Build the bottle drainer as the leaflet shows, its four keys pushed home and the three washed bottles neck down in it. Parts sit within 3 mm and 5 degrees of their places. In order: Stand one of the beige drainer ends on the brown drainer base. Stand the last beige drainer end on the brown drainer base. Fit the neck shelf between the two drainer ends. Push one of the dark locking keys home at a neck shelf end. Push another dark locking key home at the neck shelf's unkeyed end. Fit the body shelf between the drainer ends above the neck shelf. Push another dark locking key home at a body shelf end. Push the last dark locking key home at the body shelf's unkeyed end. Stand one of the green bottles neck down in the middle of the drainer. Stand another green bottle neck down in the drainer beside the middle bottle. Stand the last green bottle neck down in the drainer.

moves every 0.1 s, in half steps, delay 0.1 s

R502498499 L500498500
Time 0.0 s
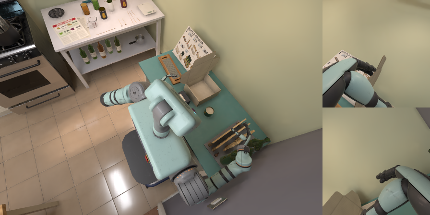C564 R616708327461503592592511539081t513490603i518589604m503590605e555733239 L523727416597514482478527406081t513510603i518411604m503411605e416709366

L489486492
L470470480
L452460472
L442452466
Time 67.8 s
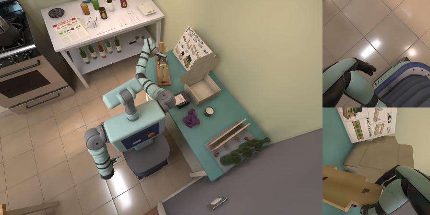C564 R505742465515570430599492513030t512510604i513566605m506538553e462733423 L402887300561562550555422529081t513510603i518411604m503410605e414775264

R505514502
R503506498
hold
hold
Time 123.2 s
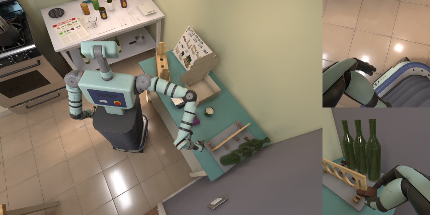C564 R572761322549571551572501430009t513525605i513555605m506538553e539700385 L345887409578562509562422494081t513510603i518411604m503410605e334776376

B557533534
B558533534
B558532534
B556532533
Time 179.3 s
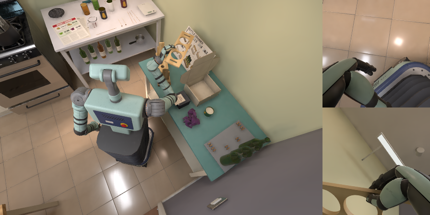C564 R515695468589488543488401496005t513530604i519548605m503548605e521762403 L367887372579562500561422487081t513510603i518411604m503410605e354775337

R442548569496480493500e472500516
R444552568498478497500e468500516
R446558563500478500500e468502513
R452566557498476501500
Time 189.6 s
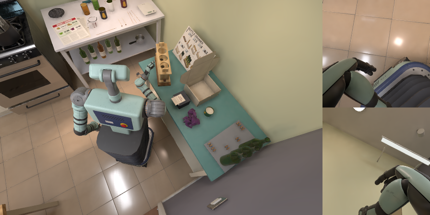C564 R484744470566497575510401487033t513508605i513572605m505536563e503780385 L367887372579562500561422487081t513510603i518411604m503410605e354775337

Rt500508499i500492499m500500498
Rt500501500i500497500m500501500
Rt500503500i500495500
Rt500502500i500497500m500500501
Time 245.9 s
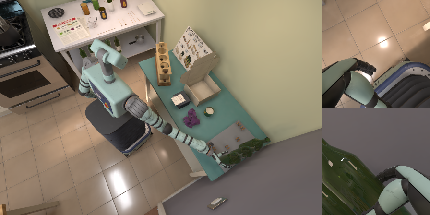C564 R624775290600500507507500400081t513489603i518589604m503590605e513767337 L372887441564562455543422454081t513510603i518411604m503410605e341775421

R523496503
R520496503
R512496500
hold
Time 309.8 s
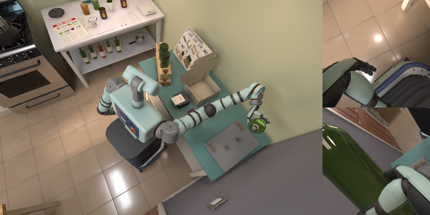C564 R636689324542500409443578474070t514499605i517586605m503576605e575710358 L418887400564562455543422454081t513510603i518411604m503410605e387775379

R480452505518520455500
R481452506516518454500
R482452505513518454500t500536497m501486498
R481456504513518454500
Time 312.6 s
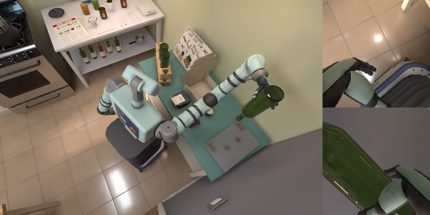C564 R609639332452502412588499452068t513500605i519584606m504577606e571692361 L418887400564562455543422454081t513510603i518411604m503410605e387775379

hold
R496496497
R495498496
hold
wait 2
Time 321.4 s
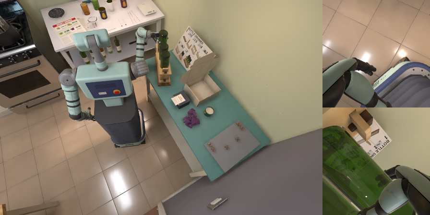C564 R503727522572501430570500572069t513500605i518586605m504577607e453768479 L339887404574562526562422509081t513510603i518411604m503410605e337775367

R501506497
R499506498
R498506497
hold
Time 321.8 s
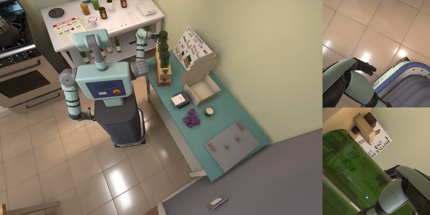C564 R503730523572500430570500572069t513500605i518586605m504577607e453769477 L339887404574562526562422509081t513510603i518411604m503410605e337775367

R501496497
hold
hold
R501504497
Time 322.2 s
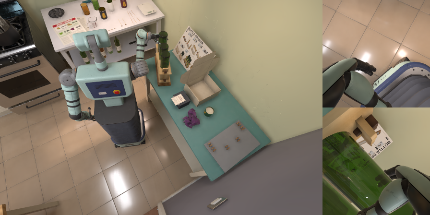C564 R503730522572500430570500572069t513500605i518586605m504577607e453769477 L339887404574562526562422509081t513510603i518411604m503410605e337775367

R501514497
R498516497
R498516497
R501516497
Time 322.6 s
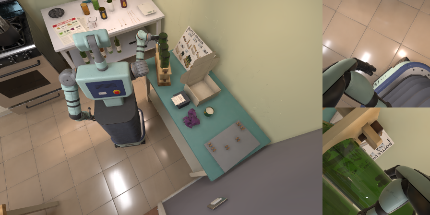C564 R503734522572500430570500572069t513500605i518586605m504577607e452770476 L339887404574562526562422509081t513510603i518411604m503410605e337775367

R501514497
R501514497
R501512497t500536497m499485498
R499504498
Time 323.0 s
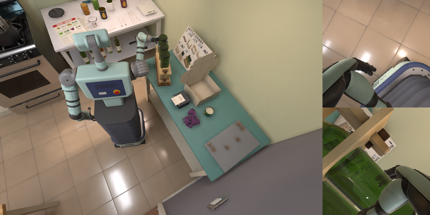C564 R504739522572500430570500572069t513500605i518586605m504577607e452772473 L339887404574562526562422509081t513510603i518411604m503410605e337775367

R499498498
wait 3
R498496497
R498498497
R499498498
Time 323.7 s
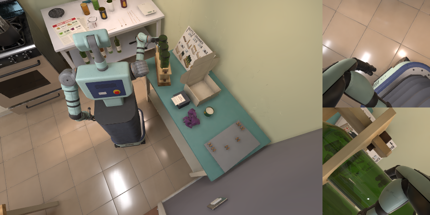C564 R503739522572500430570500572069t513500605i518586605m503577607e452772473 L339887404574562526562422509081t513510603i518411604m503410605e337775367

R499498498
R499498498
hold
R499498498
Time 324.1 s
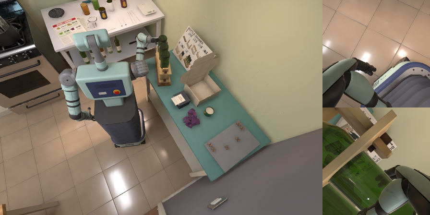C564 R503740523572500430570500572069t513500605i518586605m503577607e451772473 L339887404574562526562422509081t513510603i518411604m503410605e337775367

R499500498
R501500497
hold
hold
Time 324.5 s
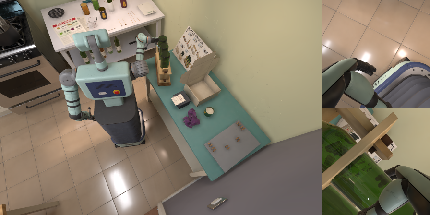C564 R503741523572500430570500572069t513500605i518586605m503577607e451772473 L339887404574562526562422509081t513510603i518411604m503410605e337775367

hold
R499498498t500518501i500491502m500492500
Rt501500500i501500500m500499500
R501498497t500499500i500501500m500501500
Rt500499500i500501500m500502500
Rt500499501i500501500m500502500
Rt500499501m500503500
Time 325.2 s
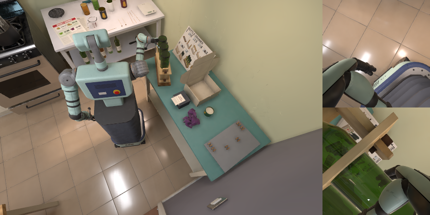C564 R503741522572500430570500572075t513496604i518589604m503579607e451772473 L339887404574562526562422509081t513510603i518411604m503410605e337775367

Rt500495499m500510499
Rt501495499
Rt501496499i500499500
hold
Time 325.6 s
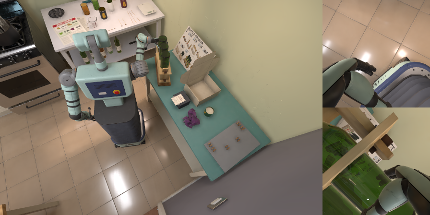C564 R503741523572500430570500572081t512489603i518590604m503588606e451772473 L339887404574562526562422509081t513510603i518411604m503410605e337775367

R494498506
R482496517
R471496526t500501500e493484520
R465498531e498482524
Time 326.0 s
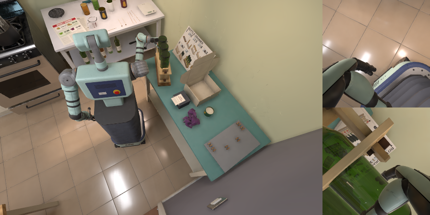C564 R500741525572500430570500572081t513488603i518586605m503589606e450770475 L339887404574562526562422509081t513510603i518411604m503410605e337775367

R464496534e491478525
R466496533500500500500
R472492527
R483482514t500501501
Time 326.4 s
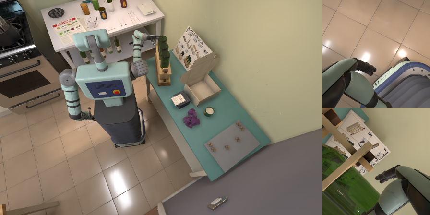C564 R493741532572499430570500572081t513489603i518586605m503589606e448766480 L339887404574562526562422509081t513510603i518411604m503410605e337775367

R495482503
hold
R502496499
hold
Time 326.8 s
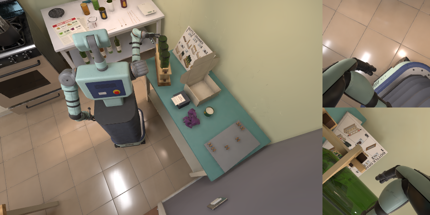C564 R490738535572500430570500572081t513490603i518586605m503589606e446764482 L339887404574562526562422509081t513510603i518411604m503410605e337775367

hold
hold
hold
R503500498
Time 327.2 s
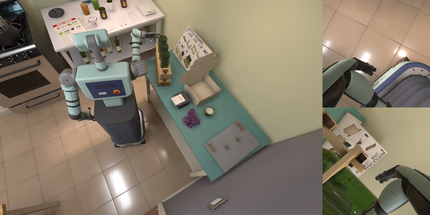C564 R490738535572500430570500572081t513490603i518586605m503589606e446764482 L339887404574562526562422509081t513510603i518411604m503410605e337775367

hold
hold
hold
R482486517
R462476535e489462534
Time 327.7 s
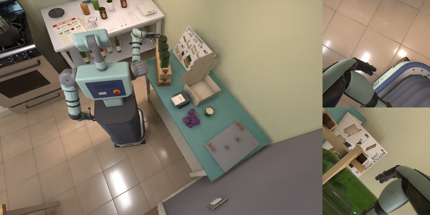C564 R490738535572500430570500572081t513490603i518586605m503589606e445762483 L339887404574562526562422509081t513510603i518411604m503410605e337775367

R450472546e484448541
R449470549
R458474540
R469480527
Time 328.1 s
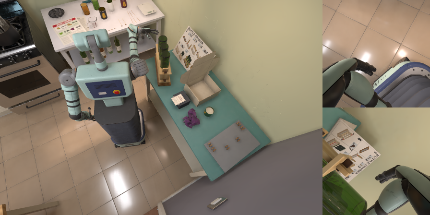C564 R479733546571499430570500571081t513490603i518586605m503589606e440750492 L339887404574562526562422509081t513510603i518411604m503410605e337775367

R486488512
R498494501
hold
hold
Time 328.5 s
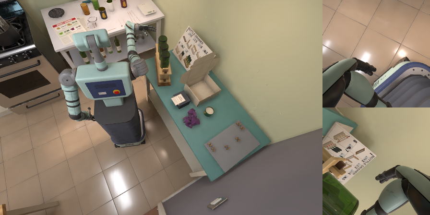C564 R476731549572500430570500572081t513490603i518586605m503589606e439747493 L339887404574562526562422509081t513510603i518411604m503410605e337775367

hold
hold
hold
hold
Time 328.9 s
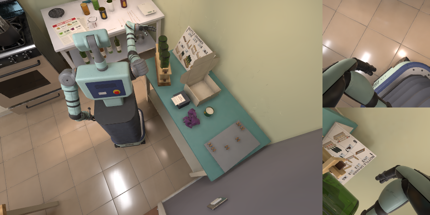C564 R476731549572500430570500572081t513490603i518586605m503589606e439747493 L339887404574562526562422509081t513510603i518411604m503410605e337775367

hold
hold
hold
hold
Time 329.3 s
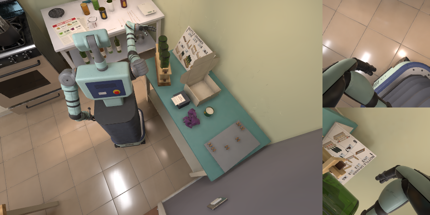C564 R476731549572500430570500572081t513490603i518586605m503589606e439747493 L339887404574562526562422509081t513510603i518411604m503410605e337775367

done
